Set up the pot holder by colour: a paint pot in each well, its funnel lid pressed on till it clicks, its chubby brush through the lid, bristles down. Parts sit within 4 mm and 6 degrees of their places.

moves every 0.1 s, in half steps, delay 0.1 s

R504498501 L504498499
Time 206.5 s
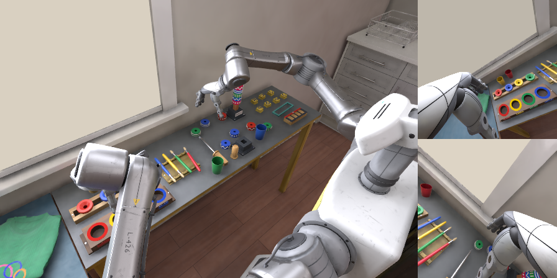C544 R505661463500600500426500567104t509490633i525612635m507613635r489613631e604621481 L437639344500600500575500433104t509510633i525388635m507387635r489387631e471636253

B501503500
B502511499
B505522498
B507532497
B510541496
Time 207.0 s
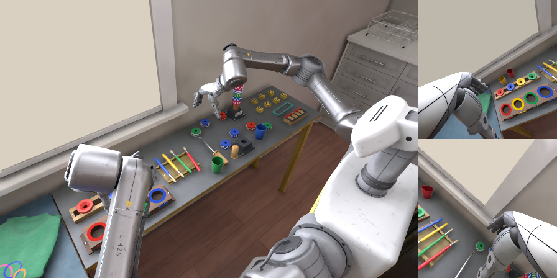C544 R501661461500600500426500567104t509490633i525612635m507613635r489613631e601621478 L433639341500600500574500433104t509510633i525388635m507387635r489387631e467636250

B511549496
R499498496 B513555495
B514560495
L500498498 B514563495
B514563495
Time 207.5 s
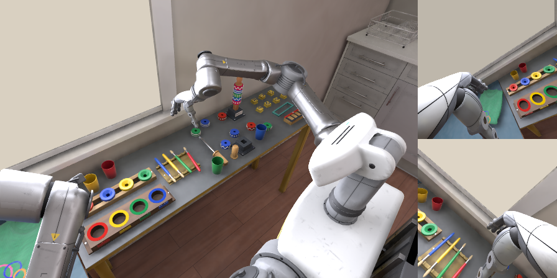C544 R478661445500600500427500568104t509490633i525612635m507613635r489613631e579621462 L407639327500600500573500432104t509510633i525388635m507387635r489387631e442636236

B514561494
B514559495
B512554495
B511547496
B509539497
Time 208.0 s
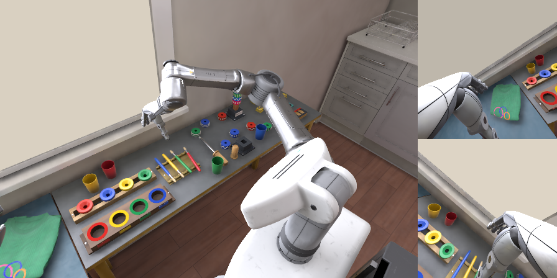C544 R452661428501600500428500570104t509490633i525612635m507613635r489613631e554621443 L379640312501600500572500430104t509510633i525388635m507387635r489387631e412636221

B507530498
B504520498
B502509499
hold
hold
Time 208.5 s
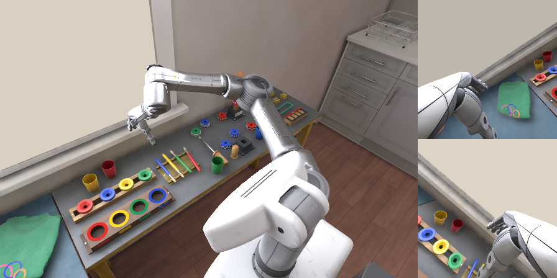C544 R443661422501600500429500570104t509490633i525612635m507613635r489613631e544621435 L369640306501600500571500430104t509510633i525388635m507387635r489387631e399635214

hold
hold
hold
hold
hold
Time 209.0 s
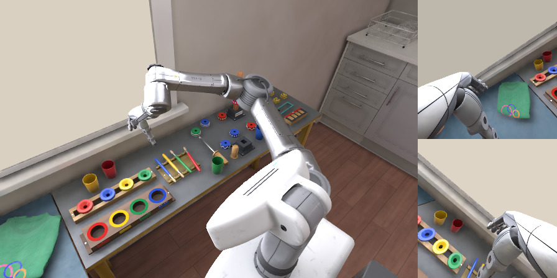C544 R443661422500600500429500570104t509490633i525612635m507613635r489613631e543621435 L370640306501600500571500430104t509510633i525388635m507387635r489387631e400636214

hold
hold
hold
R502500498498500502500
R505502495493502503500
R508504490485506505500e508502502
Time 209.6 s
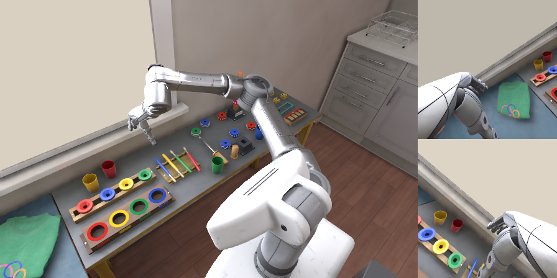C544 R443661422500600499429501570104t509490633i525612635m507613635r489613631e543621435 L370639306500600500571500430104t509510633i525388635m507387635r489387631e400636214

R512506482475510509500e518502504
R513508476464516513500e529510509
R517506471453522516500e535510508
R520502466445528516500e543514510
R522494466435534516500e549516509
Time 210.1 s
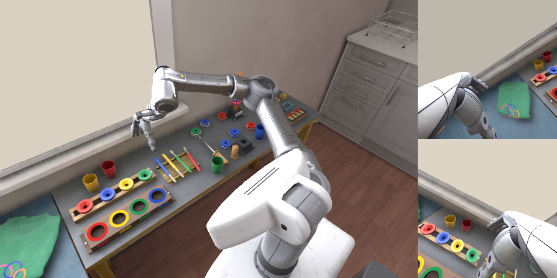C544 R446663416489596473437515577104t509490633i525612635m507613635r489613631e550622437 L370639307500600500571500430104t509510633i525388635m507387635r489387631e400636214

R522482468424542518500e558510507
R521470472416550518500e564516506
R520454484407558514500e569516505
R520442502397566512500e576510501
R521436527391572510500e581510496
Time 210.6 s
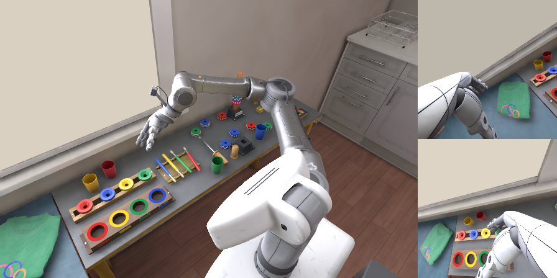C544 R449655406454553429465563569104t509490633i525612635m507613635r489613631e567625439 L370639307500600500571500430104t509510633i525388635m507387635r489387631e400635214

R521430554384578507500e584508492
R526428584376584503500e580508489
R536438615370588502500e584504484
R549456640369590501500e587498478
R565478660366592503500e584494474
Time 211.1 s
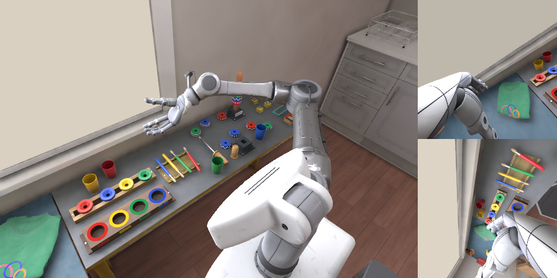C544 R454633430404479481485596475104t509490633i525612635m507613635r489613631e594625434 L370639307500600500571500430104t509510633i525388635m507387635r489387631e399636214

R585500671364594504500
R607526672365596507500
R629548664368598511500
R647566648374600515500
R660580626380600516500
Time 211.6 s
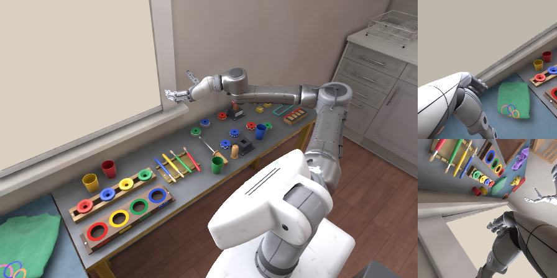C544 R479638474428509569435526429104t509490633i525612635m506613635r489613631e611622427 L370639307500600500571500430104t509510633i525388635m507387635r489387631e400636214

R666584599389600518500
R671586571399600520500
R670586544409598521500
R663580522422592519500
R653572504431588517500
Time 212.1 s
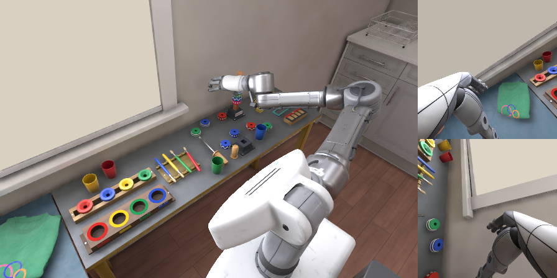C544 R526664499488579560405472516104t509490633i525612635m506613635r489613631e626613415 L370639307500600500571500430104t509510633i525388635m507387635r489387631e399636214

R636562489441580515500
R617552481450572511500
R599540477459564509500
R581530475468552507500
R563522477477540503500
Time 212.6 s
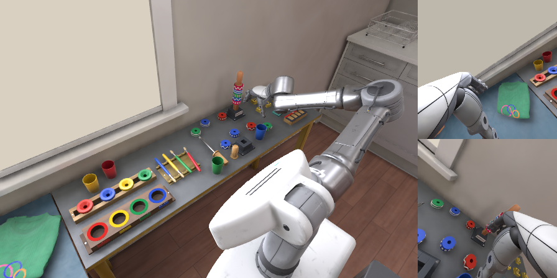C544 R561682495501599514448489585104t509490633i525612635m506613635r489613631e633606406 L370639307500600500571500430104t509510633i525388635m507387635r489387631e399636214

R543514481483528502500
R523506489492516500500
R509502496
hold
R500498498500500500500
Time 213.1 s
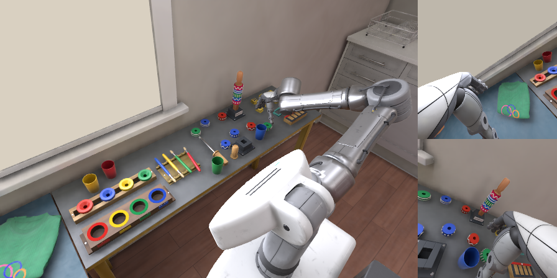C544 R572686491500600500469500595104t509490633i525612635m507613635r489613631e634604403 L370639307500600500571500430104t509510633i525388635m507387635r489387631e399636214

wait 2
Rr500498500
Rr499479500
Ri501500500r499445485
Rr500438458
Rr501458444
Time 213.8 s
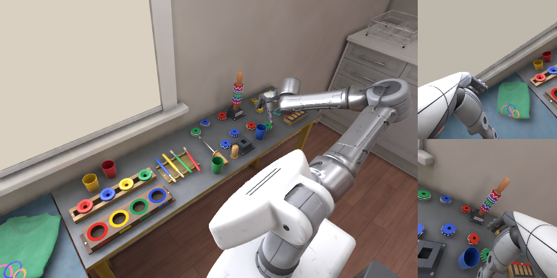C544 R572686491500600500469500595104t509490633i525612635m507613635r488585630e634604403 L370639307500600500571500430104t509510633i525388635m507387635r489387631e399636214

Rr502486458
Rr501498482
Rr501500495
Rt501504501i500498501m500498500r500500498
R500504498500504500500t501507501i500494501m500495500
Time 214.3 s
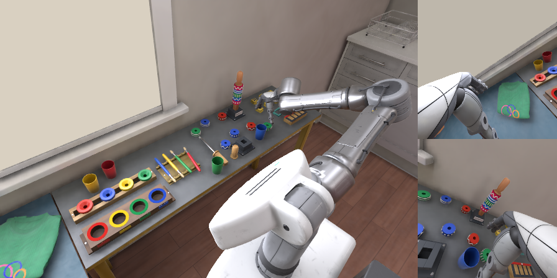C544 R572686491500600500469500595104t509490633i526612635m507613635r489543573e634604403 L370639307500600500571500430104t509510633i525388635m507387635r489387631e399636214

R500514498500512500500t501509500i500491500m500492500
R503526497500522500500t502510500i500492499m500490500
R503536497500528500500t502510500m500489500
R501542496500532500500t501504500i500495499m500489500
R500540498500532500500t501505500i500495500m500495500
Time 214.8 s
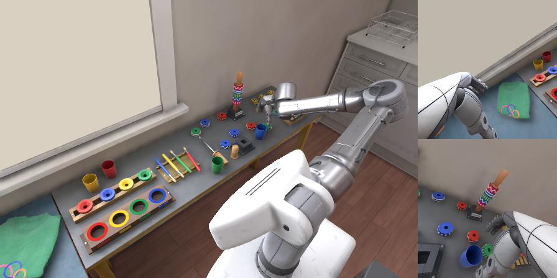C544 R572691491500600500483500599081t511504634i526600635m506601635r489543571e633606405 L370639307500600500571500430104t509510633i525388635m507387635r489387631e399636214

R500530498500524500500i500494500m500496500
R503518497502514500500t500504500i500497500
R501506496500508500500t501513499i500493500m500492499r500500498
R500500498500502500500t500501500i500498500m500499500r500500501
Rr500500501
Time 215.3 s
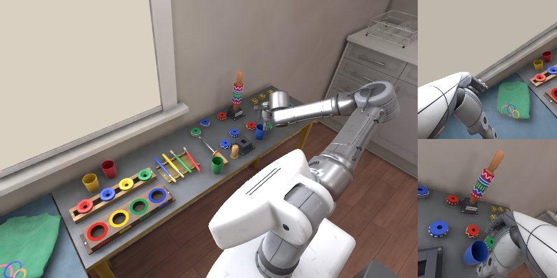C544 R572699490500600500503500600064t512511634i526593635m506592635r489543571e631610409 L370639307500600500571500430104t509510633i525388635m507387635r489387631e399636214

Ri500502500r500500501
hold
Rt500499500
R501496496
hold
R501496496
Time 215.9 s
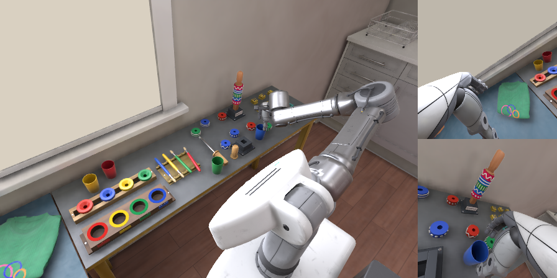C544 R572699490500600500503500600067t512509634i526593635m506592635r489543572e631610409 L370639307500600500571500430104t509510633i525388635m507387635r489387631e399636214

hold
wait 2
R500508500t501504500i500496500m500497500
R500518500t501505500i500495500m500495500
R500530500t501505500i500495500
R500536500t501504500i500495500m500495500
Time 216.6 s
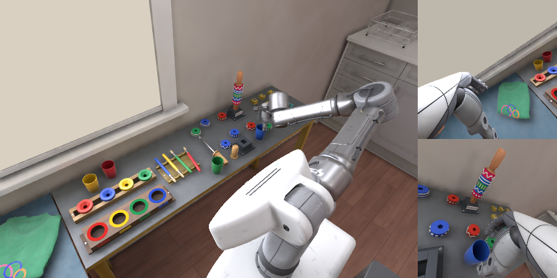C544 R572700490500600500503500600061t512512634i526589635m506590635r489543571e631611410 L370639307500600500571500430104t509510633i525388635m507387635r489387631e399636214

R500532498t501504500i500495500m500495500
R502520498t501504500i500495500m500495500
R502508498t501504500i500495500m500495500
R500502498t501504500i500495500m500495500
Ri500495500m500495500
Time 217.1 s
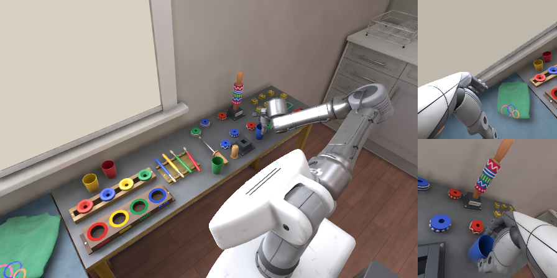C544 R572708491500600500503500600047t513518634i526582635m506582635r489543571e629614412 L370639307500600500571500430104t509510633i525388635m507387635r489387631e399636214

Rt500501500i500499500m500499500
Rt500506499i500499499m500498499r500500498
Rt501511498i499497499m500497498r500500497
R500496498t501512498i499496499m500496498r500500497
R500486498t501511499i499494500m500494499r500500497
R500468498t500510499r500500497
R500442498t500510499r500500497
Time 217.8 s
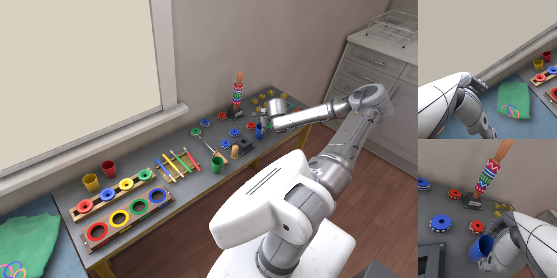C544 R572707491500600500503500600044t514520634i525580635m506581635r489544568e630613412 L370639307500600500571500430104t509510633i525388635m507387635r489387631e399636214

R500420498t500511499r500500497
R497408493t500511499r500501497
R490408488500496500500t500511498r500501497
R473428475500488500500t500511498r500501497
R452452458500480500500t500511498r500501498
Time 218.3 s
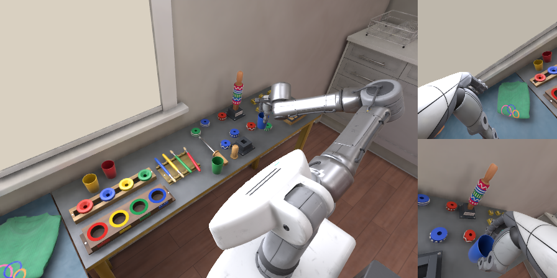C544 R571687490500600500502500600044t513520634i525580636m506580635r489544563e633606406 L370639307500600500571500430104t509510633i525388635m507387635r489387631e399636214

R437478445500472498500t500511499
R424492436500466500500t500511499r500502499
R419498431498464502500t500511498
R419500431498464502500t500511498
R417500430500464500500t500511498
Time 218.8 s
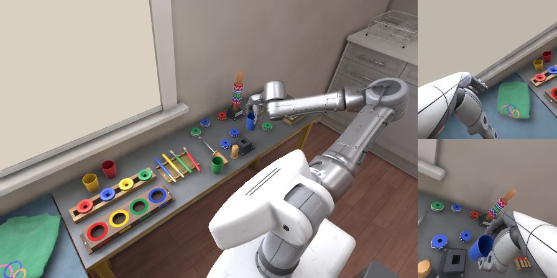C544 R553680475500600500475500597044t513520634i525580636m506580635r489547560e633604405 L370639307500600500571500430104t509510633i525388635m507387635r489387631e399636214

R418498428500464500500t500511498
R420498429498464502500t500511498
R419500431498462502500t500511498
R419500431500464502500t500511499
R419498431500464502500t500511499
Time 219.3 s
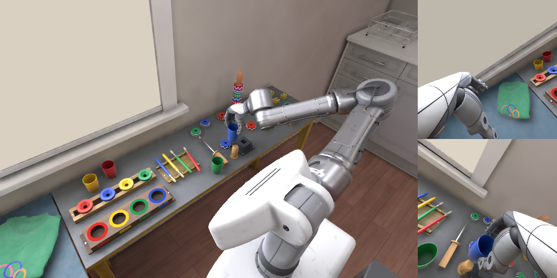C544 R530680456501600500443500582044t514520634i525580636m506580635r489547560e629609411 L370639307500600500571500430104t509510633i525388635m507387635r489387631e399636214

R419498431498464502500t500511499
R417500430498464500500t500511498
R419498431500464500500t500511498e440536548
R419498431500464502500t500511498
R421498431500464502500t500511498
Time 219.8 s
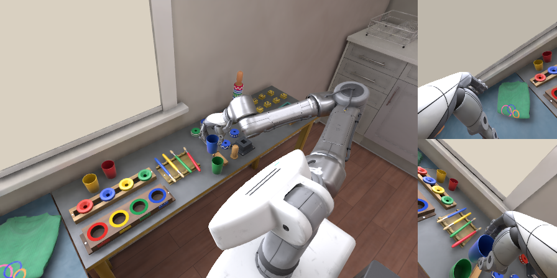C544 R507680437501600500419501558044t514520634i525580636m506580635r489547560e617619423 L370639307500600500571500430104t509510633i525388635m507387635r489387631e399636214

R419498431500464502500t500511498
R419498431500464502500t500511498
R421498431498466500500t500511498
R421498431500466500500t500511499e403522530
R420498429500464502500t499511499
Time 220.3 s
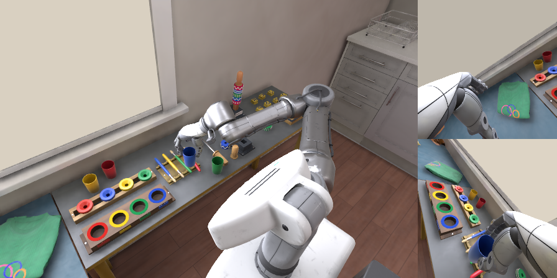C544 R484680418501600500404501528044t514520634i525580636m506580635r489547560e595628434 L370639307500600500571500430104t509510633i525388635m507387635r489387631e399636214

R421498431500464502500t499511499
R421502433500464502500t499511498
R428516437498468502500t499511498
R439532445500472502500t499511498
R459552462500480502500t499511498
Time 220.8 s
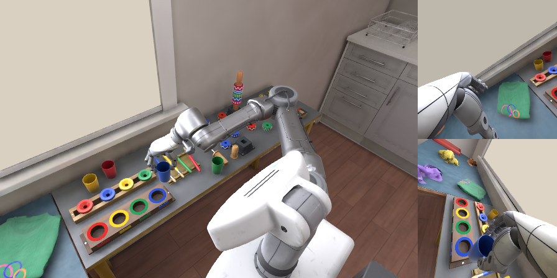C544 R462682399501600500400501494044t514520634i525580636m506580635r489547560e568634439 L370639307500600500571500430104t509510633i525388635m507387635r489387631e399636214

R478564481500490502500t499511498
R494554492500496502500t499511498
R502534498t499511498
R504516501t499511498
Rt499511498
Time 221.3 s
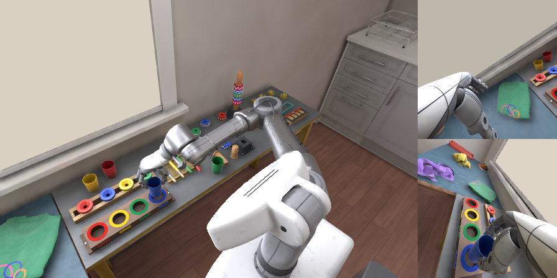C544 R455695394500600500401500484044t514520634i525580636m506580635r489547560e559645439 L370639307500600500571500430104t509510633i525388635m507387635r489387631e399636214

Rt499511498
Rt499511498
Rt499511498
Rt499511499
Rt499511499
R504498501t499511498
Rt499511498
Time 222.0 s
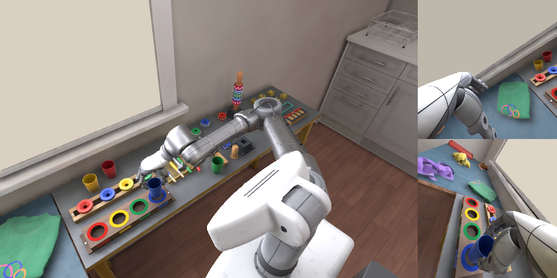C544 R455696394500600500401500484044t513520634i525580636m506580635r489547560e560646438 L370639307500600500571500430104t509510633i525388635m507387635r489387631e399636214

Rt499511498
Rt499511498
Rt499511498
R504502501498500500500t499511498
R504510501496500499500t499511498m500495499
R504516501496500501500t499511498
R504522501t499511498
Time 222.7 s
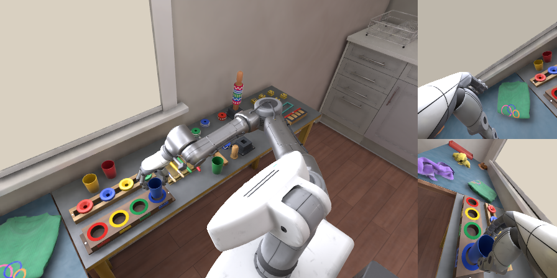C544 R456697394501600499401500484044t514520634i525580636m506580635r489547560e560646438 L370639307500600500571500430104t509510633i525388635m507387635r489387631e399636214

R504526501t498511499i500494499
R504526501t498511499
R504524501t498511499e498508498
R502518498t498511498i499495499e498510498
R502510498t499511498e495510497
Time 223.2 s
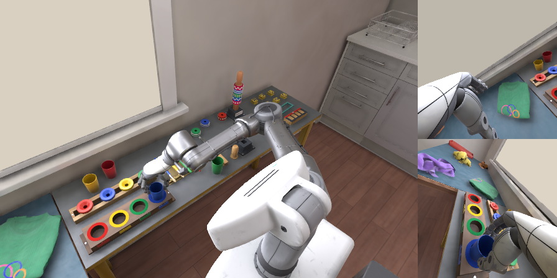C544 R456704394500600498401500484044t513520634i526579636m506580635r489547560e561650438 L370639307500600500571500430104t509510633i525388635m507387635r489387631e399636214

Rt499511498
R502500500t498511498
Rt498511498
Rt498511498
Rt499505499i500497499m500498499
Rt500500501i500499500m500499500
Rt500499500i500501500m500501500
hold
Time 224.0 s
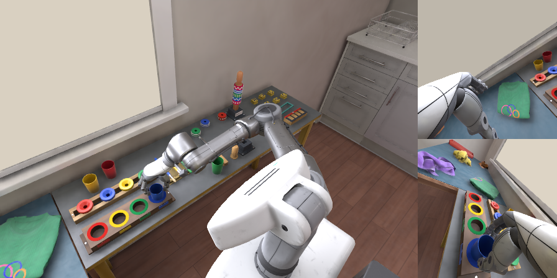C544 R456706394500600498401500484046t513518634i526580635m506581635r489547560e561652438 L370639307500600500571500430104t509510633i525388635m507387635r489387631e399636214

Ri500502500m500502500
Rt500499500
Rt499495500i500505500m500505500
Rt499492500i500508500m500508500r500498505
Rt499491500i500510500m500510500
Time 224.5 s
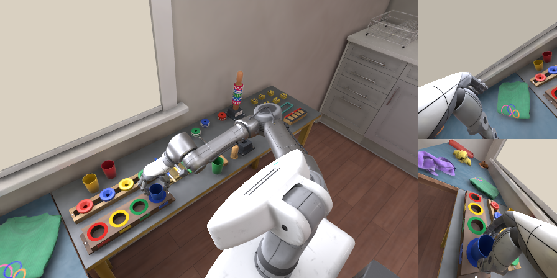C544 R456706394500600498401500484050t513517634i526583635m506584636r489547560e561652438 L370639307500600500571500430104t509510633i525388635m507387635r489387631e399636214

Rt499495500r500499506
Rr500499506
Rr500499505
R502492500r500499504
R502478500
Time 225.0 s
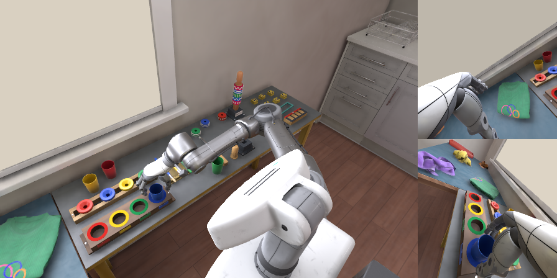C544 R456706394500600498401500484068t512509634i526593635m506593635r489544570e561652438 L370639307500600500571500430104t509510633i525388635m507387635r489387631e400636214

R502460498
R502438498
R511438505
R527458516500496500500
R548478531500492500500
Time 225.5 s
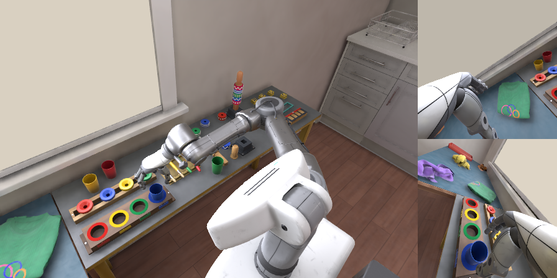C544 R456695395500600498401499484068t512509634i526593635m506593635r489544571e562644439 L370639306500600500571500430104t509510633i525388635m507387635r489387631e400636214

R570490544500488500500
R586498554500486500500
R592500557500486500500
R594500558500486498500
R595498560500486498500e592450474
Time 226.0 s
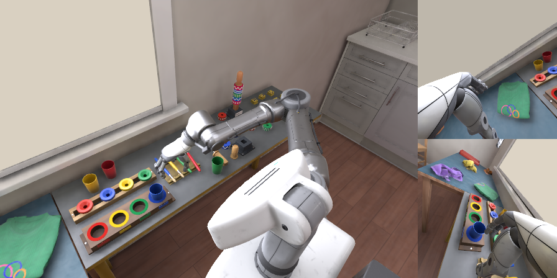C544 R475692407499600498404499473068t512509634i526593635m506593635r489544571e585634437 L370639307500600500571500430104t509510633i525388635m507387635r489387631e400636214

R595500560500486498500e585452470
R595500562502486498500
R593500560502484498500
R592500557500484498500
R582506553500488498500
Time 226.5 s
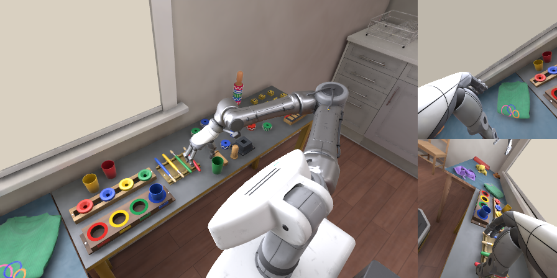C544 R501692423499600500408499460068t512509634i526593635m506593635r489544571e608622428 L370639307500600500571500430104t509510633i525388635m507387635r489387631e399636214

R564520543500490498500
R543528528500492498500
R522530513
R508524502
hold
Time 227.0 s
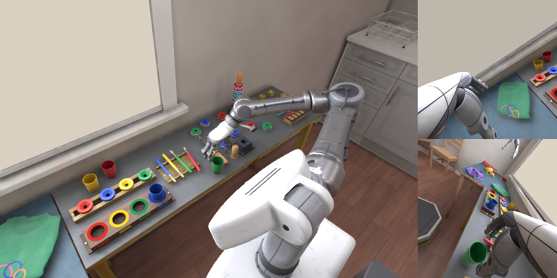C544 R516697433500600500412500453068t512509634i526593635m506593635r489544571e616620424 L370639307500600500571500430104t509510633i525388635m507387635r489387631e399636214

R500502498
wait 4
R500498498
hold
R500498498
hold
hold
R500506498t500501500i500498500m500498500
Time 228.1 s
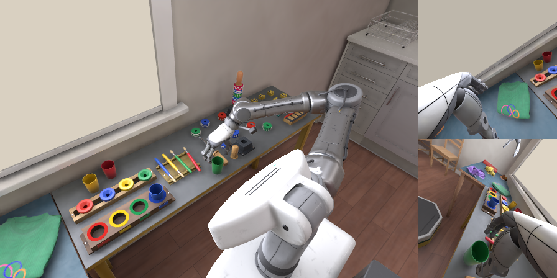C544 R515699433500600500412500453068t512509634i526593635m506593635r489544571e616621424 L370639307500600500571500430104t509510633i525388635m507387635r489387631e399636214

R500516498t501504500i500495500m500495500
R502528498
R502536498t501504500i500495500m500495500
R502530498t501504500i500495500m500495500
R502520498t501504500i500495500m500495500
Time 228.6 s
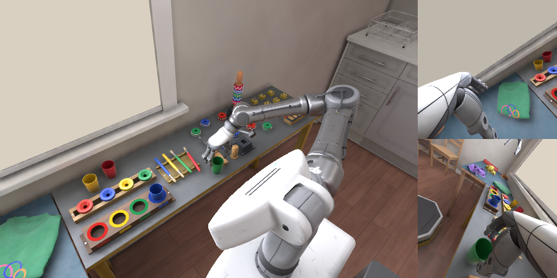C544 R515705433500600500412500453059t512512634i526588635m506588636r489544571e615624425 L370639307500600500571500430104t509510633i525388635m507387635r489387631e399636214

R500510498t501504500i500495500m500495500
R500502498t501504500i500495500m500495500
Rt501504500i500495500m500495500
Rt501504500i500495500m500495500
Rt500501500i500499500m500499500
